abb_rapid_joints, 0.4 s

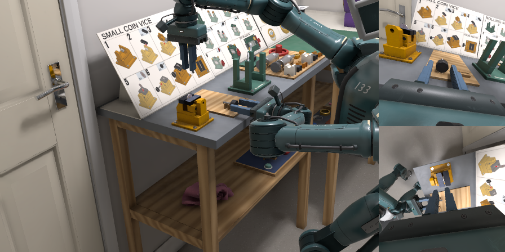R joints 124 18 -110 51 -59 104 -27, 557 -172 187, -1 1 -100, 85 -52 -1, 16. L joints 83 -13 -108 100 -11 -85 -75, 416 -237 28, 86 -52 0, -52 -86 0, 42. Torso joints 255. Base. Camera 404 1112 621, 11 -89 -44, -99 -10 -6
T_ROB_R: MoveAbsJ [124.1,18.3,-109.8,51.5,-59.3,104.1,-27.0], vmax, fine, tool0;
T_ROB_R: g_MoveTo 15.9;
T_ROB_L: MoveAbsJ [83.4,-13.2,-108.1,100.1,-11.0,-84.5,-74.8], vmax, fine, tool0;
T_ROB_L: g_MoveTo 41.9;
Set_torso [254.7];
Set_base [0.0,0.0,0.0];

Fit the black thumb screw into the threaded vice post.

T_ROB_L: MoveAbsJ [83.1,-13.8,-108.1,96.8,-11.1,-81.9,-74.4], vmax, fine, tool0;
